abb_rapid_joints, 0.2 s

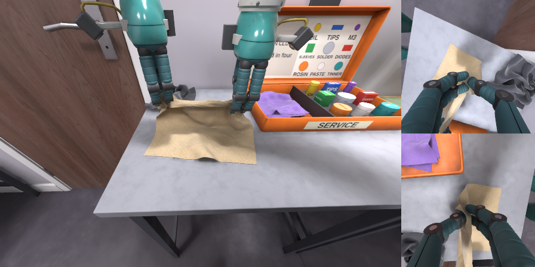R joints 115 40 -117 99 -69 53 69, 442 -79 83, 1 0 -100, -100 0 -1, 0, tips 0 -8 146, 12 3 147, -12 5 148. L joints 110 44 -107 99 -74 61 91, 445 81 99, 0 0 -100, 93 37 0, 0, tips 0 7 144, 12 -7 144, -12 -5 142. Torso joints 485. Base. Head 0 42. Camera 192 0 228, 74 0 -67, 0 -100 0
T_ROB_R: MoveAbsJ [115.0,40.1,-116.7,99.0,-69.4,52.6,68.8], vmax, fine, tool0;
T_ROB_R: g_MoveTo 0.0;
T_ROB_R: Set_thumb [0.0,-7.9,145.8];
T_ROB_R: Set_index [11.5,3.1,147.1];
T_ROB_R: Set_middle [-11.5,4.6,147.7];
T_ROB_L: MoveAbsJ [109.7,43.5,-106.9,98.6,-74.0,61.3,90.9], vmax, fine, tool0;
T_ROB_L: g_MoveTo 0.0;
T_ROB_L: Set_thumb [0.0,7.3,144.2];
T_ROB_L: Set_index [11.5,-6.8,144.4];
T_ROB_L: Set_middle [-11.5,-4.9,142.4];
Set_torso [484.9];
Set_base [0.0,0.0,0.0];
Set_head [0.0,42.0];

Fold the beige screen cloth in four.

T_ROB_R: MoveAbsJ [113.3,38.9,-116.7,96.1,-69.7,52.4,67.3], vmax, fine, tool0;
T_ROB_R: Set_thumb [0.0,14.9,133.2];
T_ROB_R: Set_index [11.5,-15.0,137.6];
T_ROB_R: Set_middle [-11.5,-14.7,137.8];
T_ROB_L: MoveAbsJ [108.2,42.3,-107.1,95.8,-74.5,60.8,89.5], vmax, fine, tool0;
T_ROB_L: Set_thumb [0.0,1.6,141.9];
T_ROB_L: Set_index [11.5,-1.4,142.7];
T_ROB_L: Set_middle [-11.5,2.2,139.0];
Set_base [0.0,-0.1,0.0];
Set_head [-0.1,42.1];
